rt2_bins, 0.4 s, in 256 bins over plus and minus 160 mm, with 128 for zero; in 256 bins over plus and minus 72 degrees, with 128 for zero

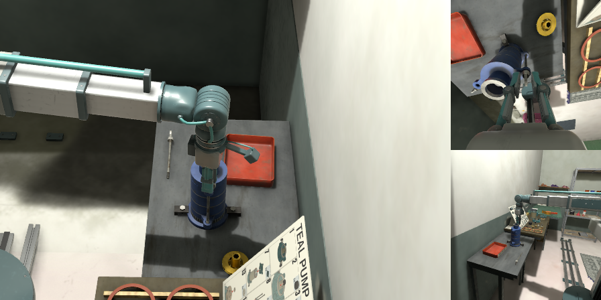R 757 -66 158, 0 0 -100, -24 -97 0, 21. Base. Camera 745 -977 1252, 3 68 -73, 100 0 4

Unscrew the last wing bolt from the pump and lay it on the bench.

0 128 128 132 128 128 125 186 128 128 128
